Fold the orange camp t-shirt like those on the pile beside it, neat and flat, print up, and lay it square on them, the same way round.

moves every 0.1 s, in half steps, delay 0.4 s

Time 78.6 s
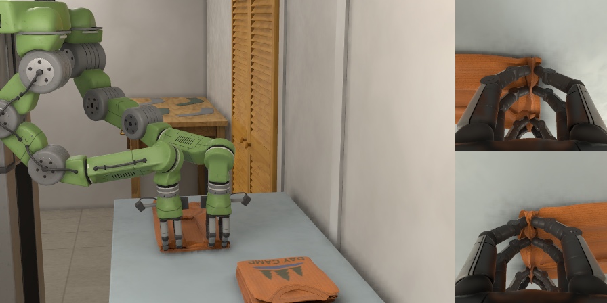C512 R460661679504599509485491598001t519490644i518507643m482508643r482492643e381602672 L491661683496600506515507401002t519510644i518493643m482492643r482509643e436583728

R497464508 L497464508
R497464510 L497464510
R496466512 L497464513498500499500
R497468513 L496466515497500500500
R497470513 L496470515497500500500
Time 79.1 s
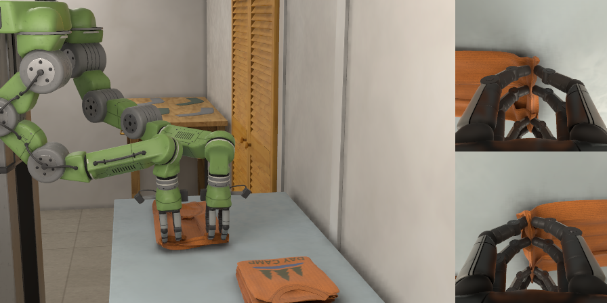C512 R460654680504599509485491598001t519490644i518507643m482508643r482492643e381600672 L491654685495600506516506401001t519510644i518493643m482492643r482509643e435582730

R497476513 L496476512
R497480510 L497482510498500499500r500468480
L497490508
R498496503
hold
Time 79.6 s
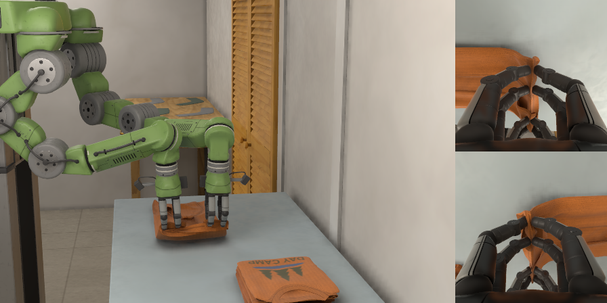C512 R460646683504599509485491598001t519490644i518507643m482508643r482492643e381597672 L491646688496600504516504401001t519510644i518493643m482492643r482509643e433582733

hold
L499498502
hold
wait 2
R497490508 L497490508
R496482512 L496482512497500500500
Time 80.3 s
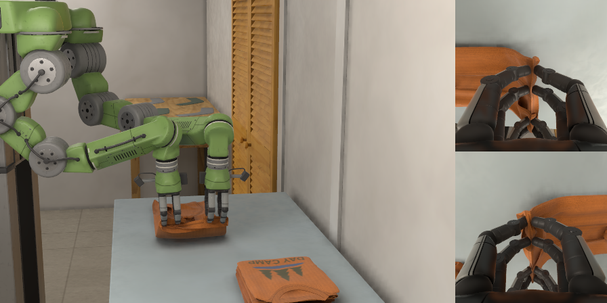C512 R460645683504599509485491598001t519490644i518507643m482508643r482492643e382597672 L491645688496600503516504401001t519510644i518493643m482492643r482508643e432582734

R496478515 L495478516
R495478516e507500501 L497476518497500500500
R495476519e509502502 L495476519496500499500
R497476520m500469481 L495476519
R496474522 L496474522496500499500
R493474525e510498503 L495474526496500499500
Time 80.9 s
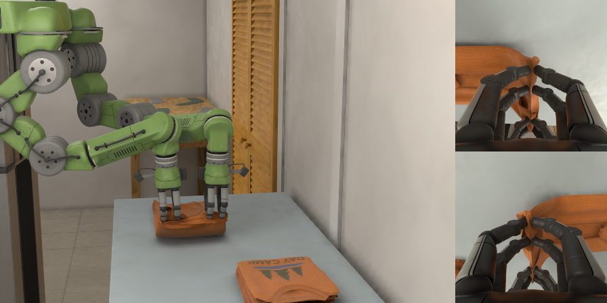C512 R459641686504599509485491598001t519490644i518507643m482508643r482492643e382596672 L490641691496600502516502401001t519510644i518493643m482492643r482508644e431582736

R492472529e512502504 L494472531496500499500
R493472535r500531480e512494504 L492472534494500501500e496498512
R493470538499500502500i500469481 L492470537493500499500
R491470541e515494507 L490470543491500498500
R490470545m500469480 L491470548491500498500
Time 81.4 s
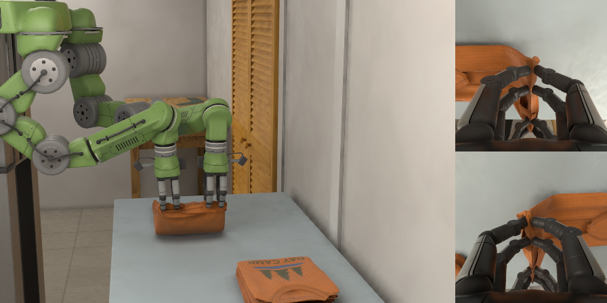C512 R458634692504599509485491598001t519490644i518507643m482507643r482492643e384596673 L489635697497600497516498401001t519510644i518493643m482492643r482508644e428582742

R490472553 L491472554490500500500
R490472558e511494506 L489472560488500499500i500530481e477494540
R490474563498500499500 L487474563488500499500
R486476567 L487478569486500499500
R485480572 L488482571486500499500
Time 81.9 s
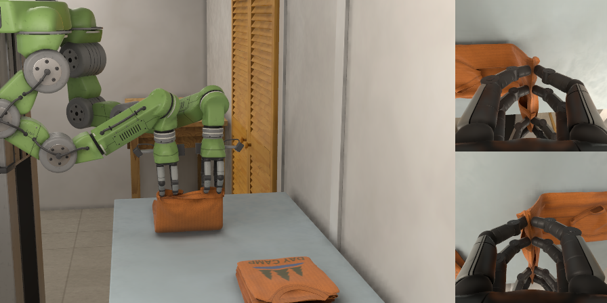C512 R457627703503600508485492599001t519490644i518507643m482507643r482492643e387593674 L488627708498599489516489402001t519510644i518493643m482492643r482509644e423583750

R485484575t500524487 L487484576486500499500e474516540
R487488576 L486490577486500499500e475522539
R486494577500500500500e515498517 L485496582486500499500t500476487e476526537
R484498579t500524486i500469480e509492515 L485500582484500498500e476520534
R484504579r500532480e506490515 L484506579484500498500e477522533
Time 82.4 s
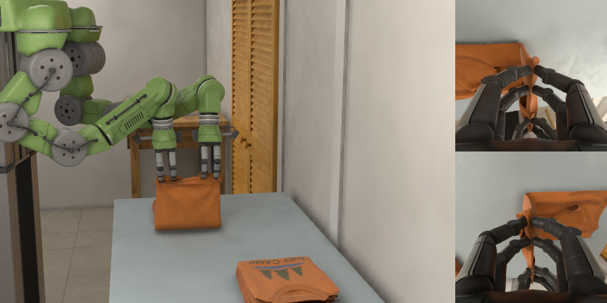C512 R454621721504600507485493599001t519490644i518507643m482507643r482492643e392591679 L485621725501597476515476404001t519511644i518494643m482492643r482509644e415584762

R486508577500500500500e508490516 L484512579486500499500i500530481m500532480r500467479e481520528
R487514576 L487518576486502499500
R488520571 L488520571486502499500
R490524565m500468479 L486526567488500499500t500475486
R489528560 L488528561491500498500
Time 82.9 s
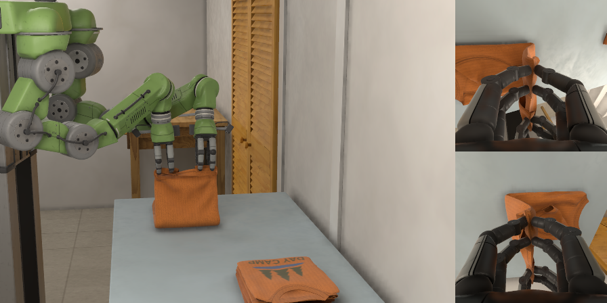C512 R450622741504600507485494599001t519491645i518507643m482508643r482492643e397587687 L482622746503593462515462409001t519511645i518494643m482492643r482509644e408591771

R488530554501498498500 L488532554496500499500r500466478
R489534550 L489532550
R491534541 L490532543
R493534535 L492534537
R494534531 L493534532
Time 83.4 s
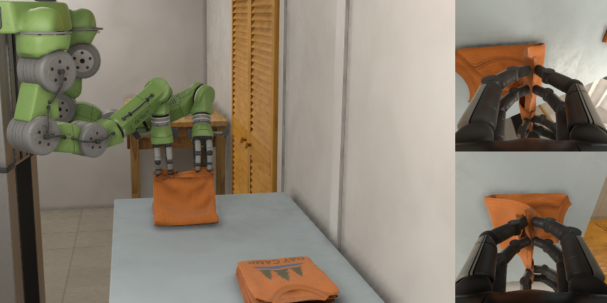C512 R448628759504600505485495599001t519490645i518507643m482508644r482492644e401590697 L479629763503588453514453413001t519511645i518494643m482492643r482509644e404593776

R495534526 L494532528
R494532521 L493530522
R494530518 L494528518
R496528515 L496528515
R496526512 L497526513
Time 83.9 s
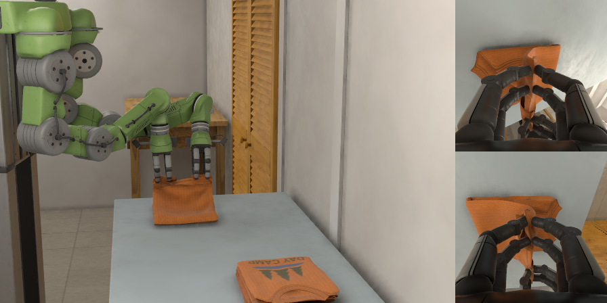C512 R446638768504600505484495599001t519491645i518507643m482508644r482492644e402595703 L477638774503588453514453413001t519511645i518494643m482492643r482509644e403596778

R495524509 L495526509
R497522508 L495522506
R496522505 L496520505
R498520503 L499520504
R498518503 L498520503
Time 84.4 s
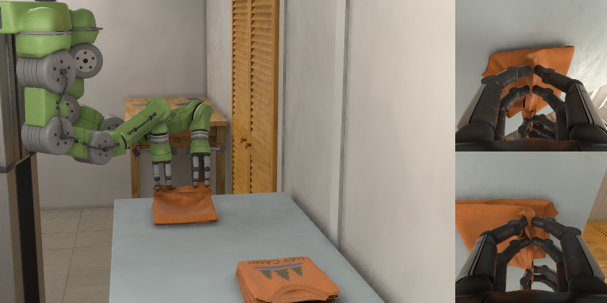C512 R446645773504600506484495599001t519491645i518507643m482508644r482492644e403598705 L477646778503588453514453413001t519511645i518494643m482492643r482509644e403598779

R499518502 L498516503
Rr500532479 L497510500
hold
hold
hold
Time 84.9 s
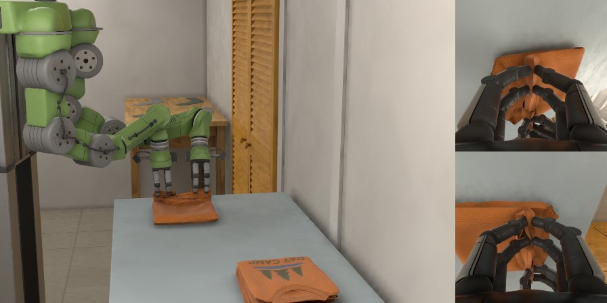C512 R445651774504600506484495599001t519491645i518507643m482508644r482492644e403600706 L476651779503588453514453413001t519511645i518494643m482492643r482509644e403600779

R498500499
hold
L498498496
hold
L498498496
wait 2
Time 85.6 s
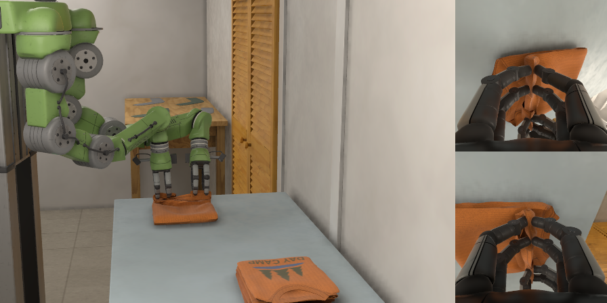C512 R445651774504600506484495599001t519491645i518507643m482508643r482492644e402600705 L476652779503588453514453413001t519511645i518494643m482492643r482509644e403600779

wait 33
R497500498503502500500 L498500499503500500500
R496502499506502502500 L498504499504500501500
R495504496509500502500 L500506497509500502500
R495506496512498501500 L500506497512500501500
R495506496512500501500 L500506497512500501500
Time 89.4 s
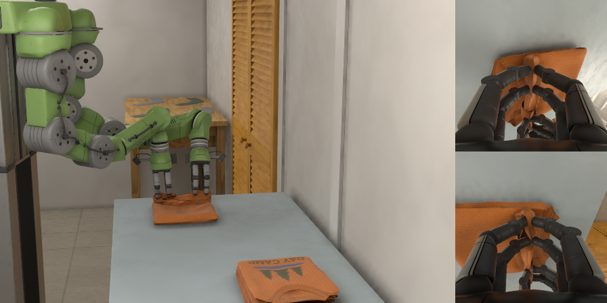C512 R445651774504600507485494599001t519490645i518507643m482507643r482492644e402600705 L476652779503589454514454412001t519511645i518494643m482492643r482509644e403600779

R496504499512500501500m500469480r500531480 L498506499510500500500r500467479
R496500499510500500500t500522488i500471482m500471482r500529482 L500502500510500500500t500477487i500528483m500530482r500469481
R497498498510500500500t500519490i500474485m500474485r500526485 L499500502512500501500t500480489i500525486m500526485r500472484
R497498498510500503500t500515493i500480490m500480490r500521490 L499500502512500501500t500484492i500519490m500521489r500478488
R497498500510500503500t500514494i500482491m500482491r500518491 L497500500512500501500t500485493i500517492m500518491r500480490
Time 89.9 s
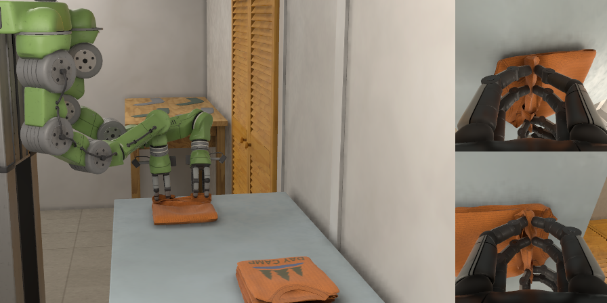C512 R445653774503599516485485598001t519491645i518507643m482507643r482492644e401603701 L477654779502592462514462409001t519510645i518494643m482492643r482509644e402601778

R499496502512500501500t500510496i500487494m500487494r500513494 L497498500510500503500t500490495i500512495m500513494r500486493
R499496502512500501500t500500499i500499500m500499500r500501500 L498498503510500503500t500499499i500500501m500501500r500498499
R497496500512500501500t500493501i500508502m500508502r500492502 L498500503512500501500t500506501i500491503m500492502r500507502
R498496503512500501500i500508502m500508502r500492502 L498500503512500501500i500490503m500491502r500507502
R498496503512500501500t500491502i500512502m500512502r500488502 L497498500512500501500t500509501i500487502m500488502r500510502
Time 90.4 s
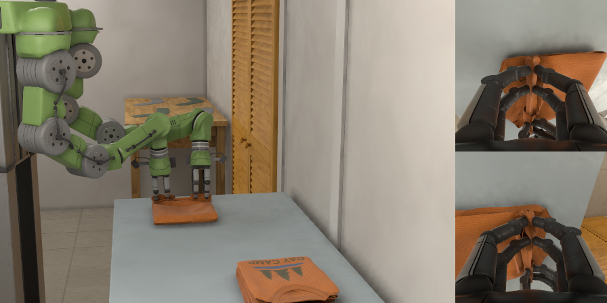C512 R444653775501597525485476596002t519490645i518508644m482508644r482492644e400606697 L476654780501596471515472405002t519511645i518493643m482492644r482509645e402600777

R497496500510500503500t500496501i500506501m500506501r500494501 L499498502512500501500t500503501i500494501m500495501r500505501
R497496500510500503500t500495500i500506500m500506500r500494500 L498498503512500501500t500504500i500495500m500495500r500506500
R499496502512500501500t500498500i500502500m500502500r500497500 L498498503512500501500r500503500
R499496502512500501500t500496500i500504500m500505500r500495500 L498498503512500501500t500505500i500496500m500495500r500505500
R497494500510500500500m500503500r500497500 L499498502512500501500t500502500i500498500m500498500r500502500
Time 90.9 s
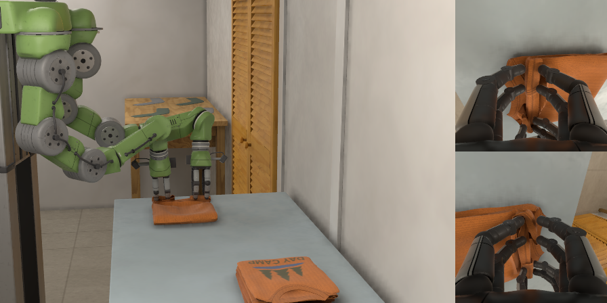C512 R444652776500594534486466593023t519481647i518519647m482519647r482482647e399608694 L476654782499598481515481403023t519520647i518481647m482481647r482519647e402600776

R497496500510500500500t500495500i500505500m500505500r500495500 L497496500512500501500t500505500i500495500m500495500r500504500
R497496500512500501500 L496496502512500501500t500503500
L497498500m500497500r500503500
R498498499
hold
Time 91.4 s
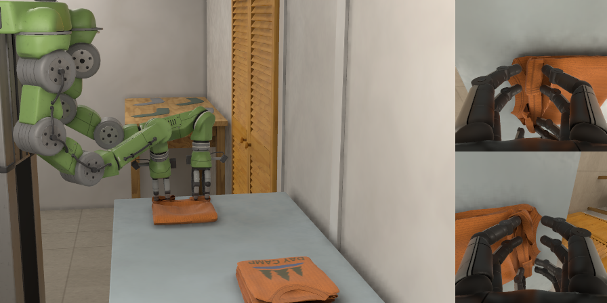C512 R444651777499590543486458589032t519476647i518524647m482524646r482476647e397609691 L476654783498600491515492402031t519524647i518477647m482476646r482524647e402600775

hold
hold
L498498499
R498500496
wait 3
Le503490500
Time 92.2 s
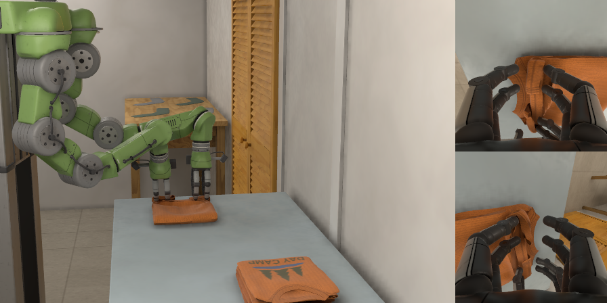C512 R444651777498589546486455588037t519474647i518526647m482526647r482474647e397610690 L476654783497600494515495401037t519526647i518474647m482474646r482527647e402599774

Re503510502 L498498499502500501500e500478500
Re503516502 Le500472500
Re502514501 Le500472500
R499496502 L499496502
R498500506 L497500508
R496500512498500499500 L497500510
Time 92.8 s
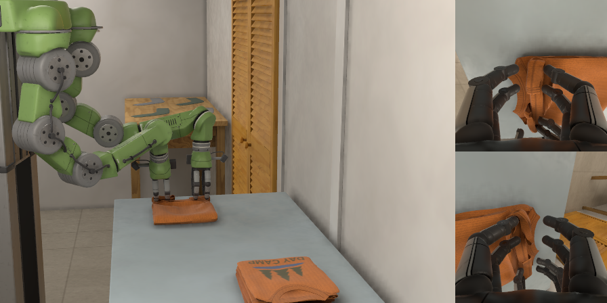C512 R444651777498589546486455588037t519474647i518526647m482526646r482474647e397612690 L476654783497600495515495401037t519526647i518473647m482474646r482527647e402596774

R495498514 L496498512
R495498514497500500500 L496498512
R497500513 L495498514
R497498513 L496498515
R495498514498500499500 L497498513
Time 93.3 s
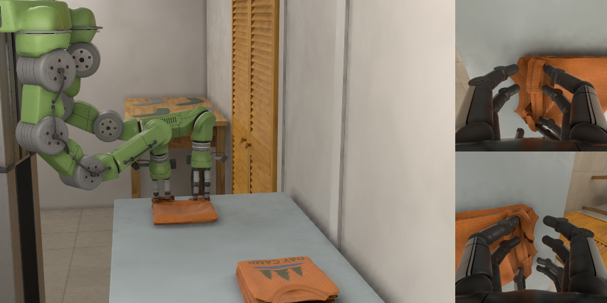C512 R444651779498589545486455588037t519474647i518526647m482526646r482474647e398611692 L476654785497600495515495401037t519526647i518473647m482474646r482527647e402594775

R495498514 L496498512
R495498514 L496498512
R497498513 L495498514
R496500512498500499500 L496500512
R496500512 L496500512
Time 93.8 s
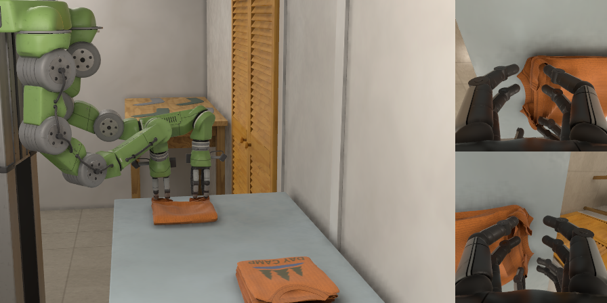C512 R443651783498590543486457589037t519473647i518526647m482526646r482474647e399610695 L475654789497600495515495401037t519526647i518473647m482474646r482527647e402593775

R496498512498500499500 L497498513
R497498513 L496498515
R496500515497500500500 L496498512
R495498514 L496498512
R495498514 L496498512
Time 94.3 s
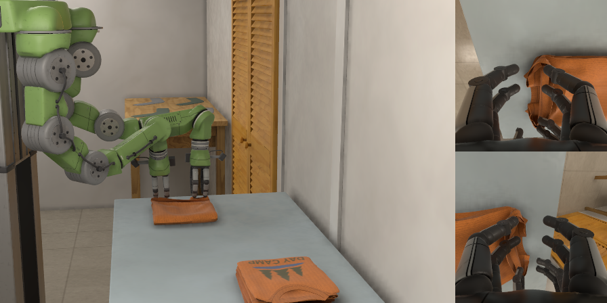C512 R442651787499591542486458590037t519473647i518526647m482526647r482474647e400609698 L474654793497600495515495401037t519526647i518473647m482474646r482527647e402593776

R496498512 L495498514
R496498512498500499500 L496498512
R496500512 L497498513
R496500515e502500507 L497498513e502492504
R496498512 L496500512e502490504
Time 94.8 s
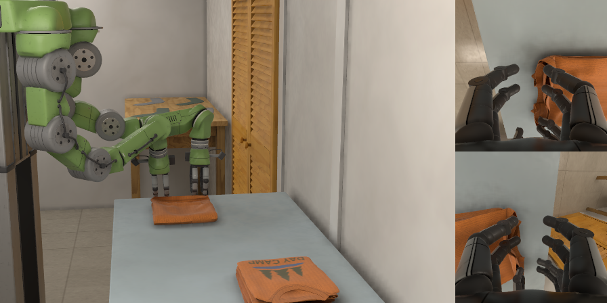C512 R442651791499591541486459590037t519473647i518526647m482526646r482474647e401608702 L474654796497600495515495401037t519526647i518473647m482474646r482527647e402593777

R496498505498500499500
hold
R498498499500500500500
hold
R500496497 L498496499
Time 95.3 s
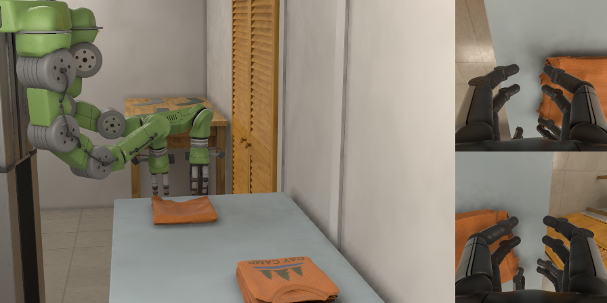C512 R441651794499592540486460591037t519473647i518526647m482526646r482474647e402607705 L473655800497600494515495401037t519526647i518473647m482474646r482527647e402592778

R498492496 L498490499498500499500
R497486498m500501500 L498484499496500499500t500501500
R497482498 L498482499496500499500e505502504
R496480495e500496500 L498480499496500499500e505508504
R499480492e500494497 L498478499496500499500e505506504
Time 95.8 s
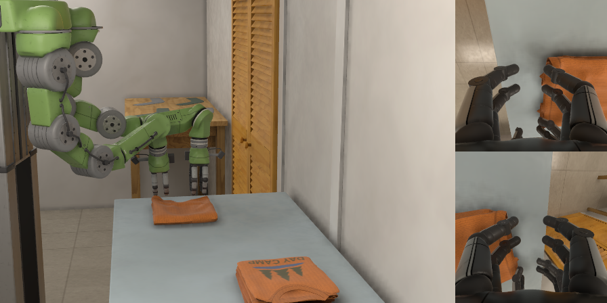C512 R441651794499592539486461591037t519473647i518526647m482526647r482474647e402607705 L473654800497600495515495401037t519526647i518473647m482474646r482527647e402591778

R500478490t500499500i500501500r500499500e498492496 L501476498494500498500i500499500m500499500r500501500
R498480486500502497500 L500478497493500499500
R498480483t500499500m500501500r500499500 L500480497493500499500t500501500i500499500m500499500
R499486479i500501500r500499500 L499484494493498499500m500499500
R502492471498500499500t500499500r500499500 L500490487i500499500r500501500e503508502
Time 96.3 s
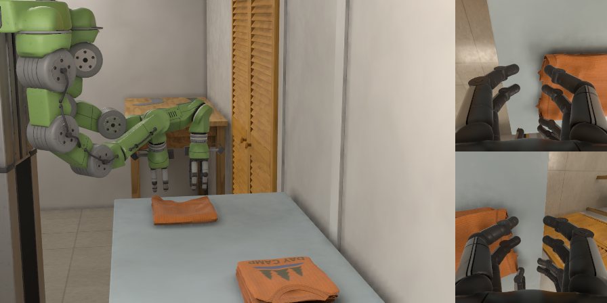C512 R441646793499592540486461591037t519473647i518526647m482527647r482474647e402606704 L474649800498600490515491402038t519527647i518473647m482474646r482527647e403592779

R504498455496500499500e494502478 L503496470e501512498
R506500436493500499500i500501500m500501500r500499500 L508498448t500501500m500499500
R510498419491500498500 L513496421503502500500
R511504407491500498500t500499500i500501500r500499500 L512500403i500499500m500499500r500501500
R513502404491500498500 L514498397503500500500
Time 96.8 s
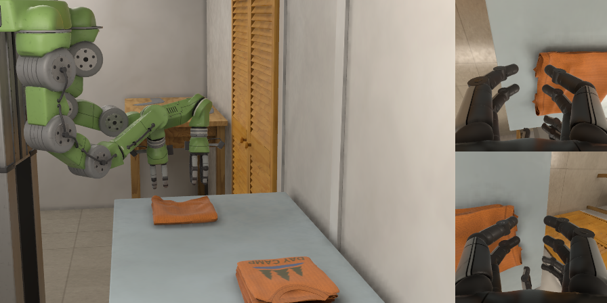C512 R441643788501592539486462591040t519472647i518528647m482528647r482472647e400607700 L474646798499599485516485402040t519528647i518472647m482472646r482528647e403592779

R513504404490500500500 L514500397
R512504416490500500500 L514500407504500501500
R509506426488500499500i500501500m500501500r500499500 L512500419507500501500t500501500m500499500
R509506436488500496500 L511500427510500500500
R507508442488500499500 L509502433510500500500
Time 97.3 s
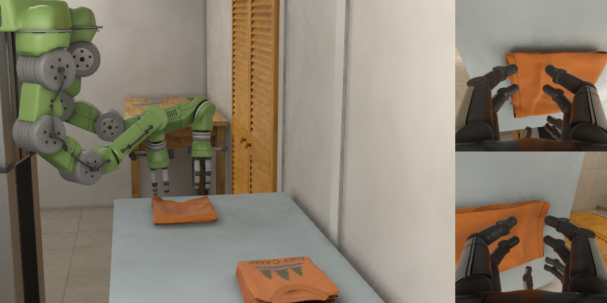C512 R444643765502594533486468594042t519471647i518529647m482529647r482471647e395608688 L477646776498599488515488402042t519529647i518471647m482471646r482529647e403594773

R506508449488500499500 L508502438512500501500
R504508455491500498500 L508502443510500500500
R505508461491500498500 L506504449510500500500
R503508467491500498500t500499500 L505504458508500499500i500499500r500501500
R502508471 L503502464507500501500
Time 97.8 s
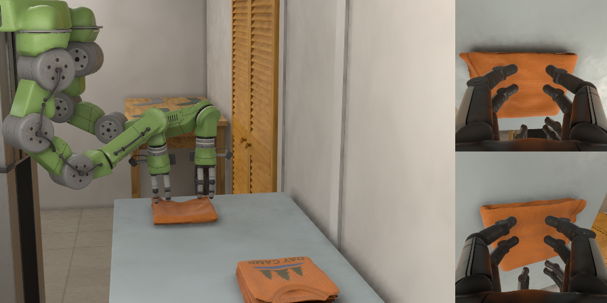C512 R447645747503597524485476596043t519471647i518529647m482529647r482470647e392608681 L481647756497600496515497401043t519530647i518471647m482471646r482529647e407594768

R503506477496500499500 L503502470506500499500
R502504481494500498500 L504502472506500499500
R499504484 L503502477
R498504486496500499500 L500502480503500500500
R501502488 L499500484503500500500
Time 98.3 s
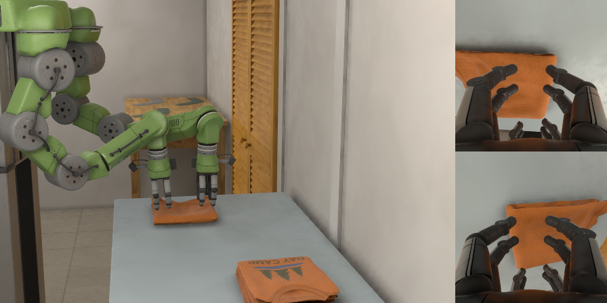C512 R448647738505598519485482597044t519470647i518530647m482529647r482470647e389608679 L482648745496600505515505401043t519530647i518471647m482471646r482529647e411594763

L499500492
R498500499
hold
hold
hold
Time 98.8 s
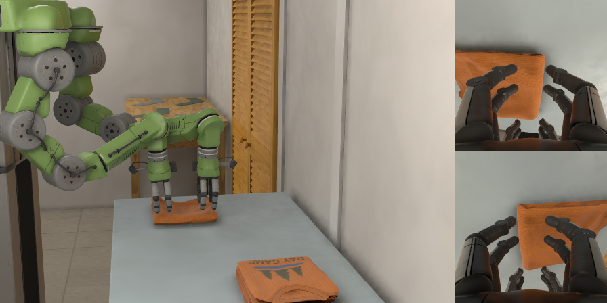C512 R449648734505599515485486598044t519470647i518530647m482529647r482470647e389608678 L483648740497600508515509402043t519530647i518470647m482471646r482530647e413594761

hold
hold
L499500502
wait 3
R498506499 L498504499
R500512500 L498512499
R501522498 L498520499
R503528500 L500526497
R501532498 L498532496
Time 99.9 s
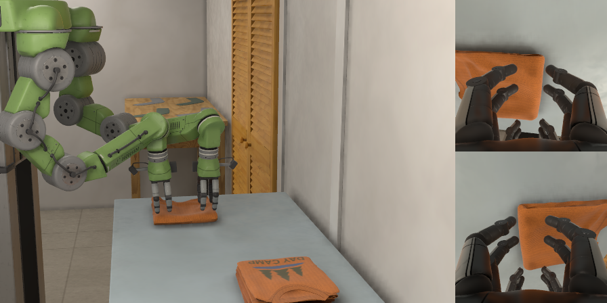C512 R449648734505599515485486598044t519470647i518530647m482529647r482470647e389608678 L483649740497600508516509402043t519530647i518470647m482471646r482530647e413594761

R501530498 L498530496
R501524498 L498524499
R501518498 L498516499
R500508500 L498508499
hold
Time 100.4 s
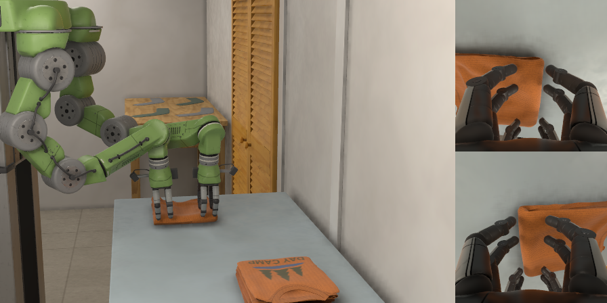C512 R450655734505599515485486598044t519470647i518530647m482529647r482470647e388611677 L483655739496600508516509402043t519530647i518470647m482471646r482530647e413597760

hold
hold
R498502499 L497502500
hold
L497502500
R499502502 L499502502
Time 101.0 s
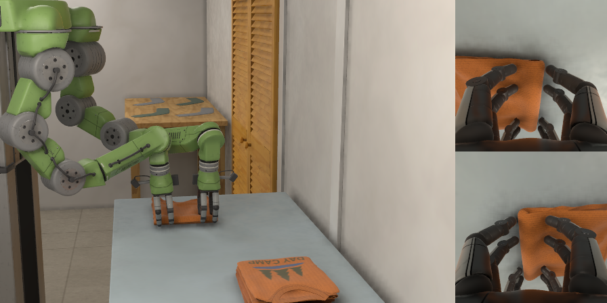C512 R450658734505599515485486598044t519470647i518530647m482529647r482470647e388611677 L483658739497600508515509402044t519530647i518470647m482471646r482530647e413598760

L499504502
hold
L498504499
R499502502i500501500 L497504500
L497504500m500499501
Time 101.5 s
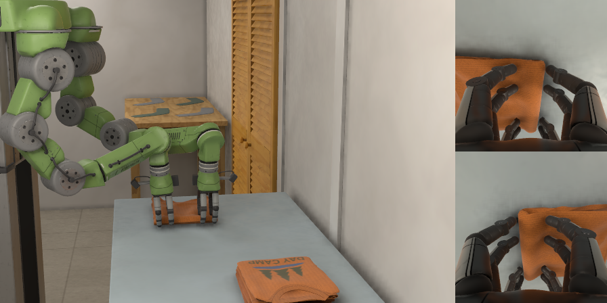C512 R450659734505599515485486598044t519470647i518530647m482529647r482470647e388611677 L483659739497600508516509402044t519530647i518470647m482471646r482530647e413598761

Rt500502500i500498500m500498500r500502500 Lt500498500i500502500m500501501r500498500
Rt500504499i500494499m500494499r500506499 L499504502t500495499i500507499m500506499r500493498
Rt500502500i500498500m500499500r500502500 L498506503t500491498i500513497m500512497r500486496
R499502502 Lt500490497i500516496m500515496r500485496
Lt500494499i500510498m500509498r500492498
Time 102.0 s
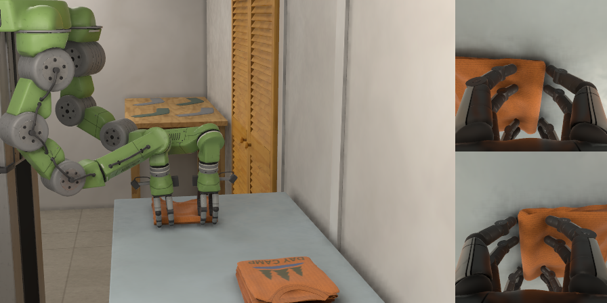C512 R450659734505599515485486598043t519470647i518529646m482529647r482471647e388611677 L483660739497600509516509402043t519529647i518470647m482471647r482529647e413599760

Rr500499500 Li500504500m500503500r500498500
Ri500501501 L498504499t500500501i500500501m500500501r500501501
Li500499501m500499501r500502502
R500502500 L497506500t500501501i500499501m500499501
Ri500501500 Lm500499501r500501501
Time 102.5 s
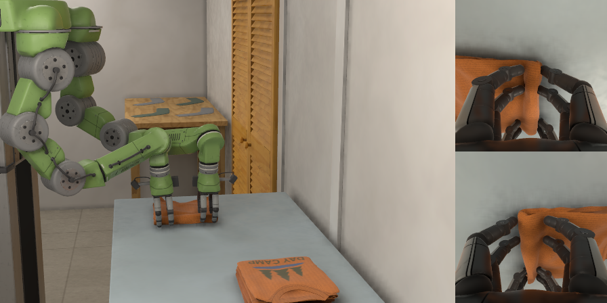C512 R450659734505599515485486598039t519472647i518527646m482527646r482473647e388612677 L483660740497600509516509402023t519520645i518481644m482481644r482517644e413599761

Rt500502500i500499500m500498500r500502500 Li500499501m500498501
R499502502t500505498i500492498m500493498r500507498 Lt500501500i500497501m500497501r500502500
Rt500511497i500484496m500485496r500515496 L496506502t500503501i500495502m500495502r500505501
R499502502t500513496i500480494m500482494r500518494 Lt500504501i500494502m500494502r500506501
Rt500508498i500487496m500489497r500511497 Li500494502m500494502
Rt500503500i500495499m500496500r500504500 Lt500502500i500493502m500493502
Rt500500501i500500501m500500501r500500501 Lt500499500i500495502m500495502r500499500
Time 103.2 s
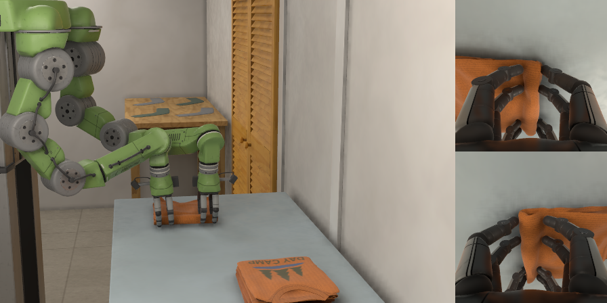C512 R450660735505599515485486598028t519478645i518522645m482521645r482479645e388612677 L483660740497600509516509402026t519522646i518480645m482480645r482521646e413599761

R499502502t500499502i500502502m500502502r500498502 Lm500495502
Rt500496502i500507503m500506502r500494502 L496506505i500496502
Rt500494502i500510503m500509503r500492503
Rt500494501i500510503m500508502r500492502 Li500496502m500495502
Ri500509503m500507502r500495501
Rt500499500i500506502m500503501r500501500 Lt500498500i500500501m500500501r500498500
R498504503m500501501r500502500 Lt500494498i500506498m500507498r500493498
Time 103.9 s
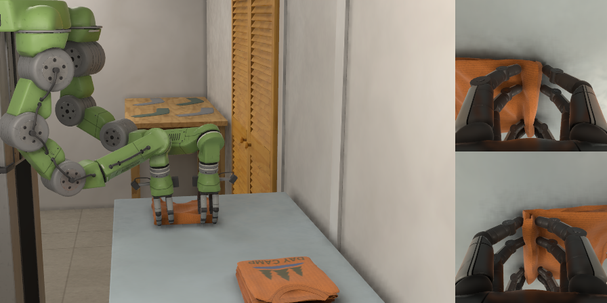C512 R450660735505599515485486598018t519481646i518515644m482517645r482482645e388612678 L484660740497600509516509402031t519523647i518477646m482477646r482523647e413599761

R498502503t500502500i500500501m500498500r500503500 L496508505t500487496i500517495m500517494r500482494
R498502503i500497500m500495499r500504499 L496506505t500479491i500529487m500530487r500471487
R498502503t500510497i500485495m500484495r500515495 Lt500479490i500531485m500531485r500471485
Rt500518493i500475489m500474489r500526489 L497504500t500488495i500519492m500520492r500482492
Rt500500501i500501501m500500501r500499501 Lt500491497i500514495m500515495r500486495
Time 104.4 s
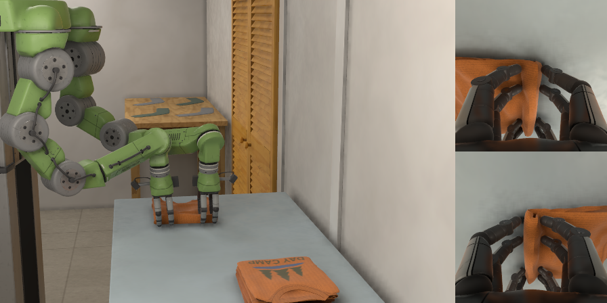C512 R450660735505599515485486598028t519478646i518522646m482523647r482478647e388612678 L483660740497600509516509402025t519520646i518479645m482480646r482519646e413599761

R497502500t500499502i500501502m500499501r500501501 L496504502i500513496m500514495
R499504502t500507498i500490497m500487495r500513495 L496506502500500500500t500492498i500512496m500513495r500487496
Rt500516493i500480491m500477489r500524489 Lt500493498i500510497m500511496r500490497
Rt500511495i500486494m500484493r500517493 Lt500495499i500507498m500508498r500492498
Rt500505499i500492498m500489497r500511497 Lt500497499i500504499m500505499r500495499
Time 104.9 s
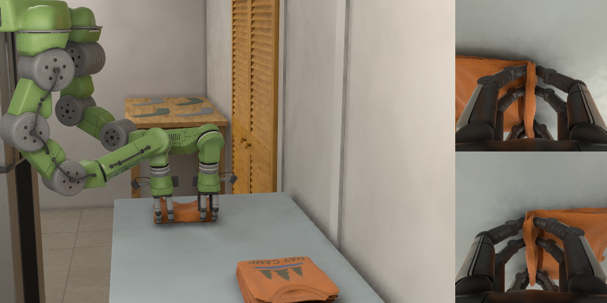C512 R450660735505599515485486598011t519485645i518512644m482514645r482486645e388612678 L483660740497600509515509402006t519511644i518490643m482489643r482510643e413599761

Rt500505499 L496506502t500496499i500505499m500506499
R497504500t500506498i500491497m500488496r500512496 Lt500494498i500507498m500508497r500492497
R499506502t500509496i500488495m500484493r500516493 Lt500492497i500510496m500512495r500488495
R498506503t500513494i500483492m500480490r500521490 L496506505t500485493i500520491m500521490r500479490
R498504503t500516493i500479490m500475488r500525488 Lt500480490i500527485m500528485r500472485
Rt500523487i500469481m500465478r500535478 L496506505t500476487i500532481m500533480r500467480
Rt500524486i500468479m500464477r500536476 L496506505t500475486i500532480m500533479r500466479
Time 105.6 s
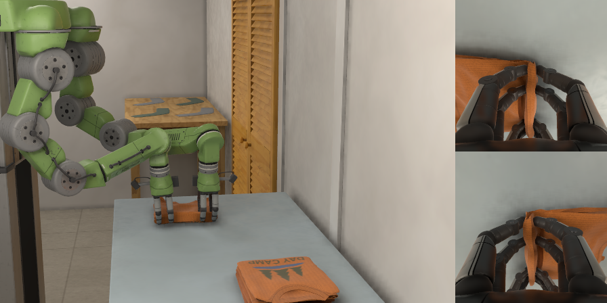C512 R450660736506599515485486598006t519488645i518509644m482512645r482489646e389612678 L483660740497600509515509402007t518512645i518489644m482489644r482511645e413599761

R498504503i500468479 L496504505m500534479
Rm500464477 L496504505i500533479
L496506505
hold
hold
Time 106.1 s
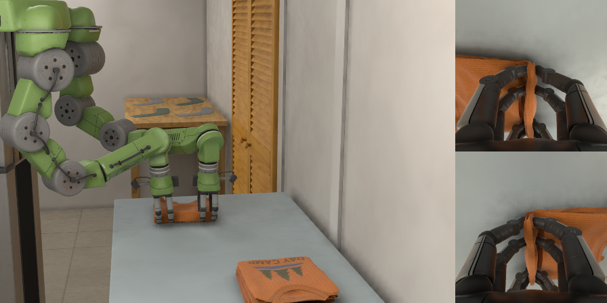C512 R450660736506599515485486598003t519489645i518508643m482511645r482490645e389612678 L483660741497600509515509402004t518510645i518490644m482490644r482510644e412599761

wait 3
R496498502 L498500503
R496494502498500499500 L498496503
R498490503 L498492503497500500500
R499486502 L498486503
R499480502 L496482502498500499500
